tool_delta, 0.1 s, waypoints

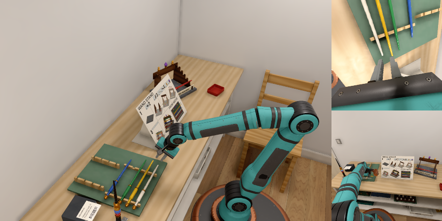R -6 1147 1114, -37 91 19, -83 -41 38, 19. Camera 2004, 1 60 80, 100 -2 0

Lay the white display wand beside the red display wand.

R593490508500503496500
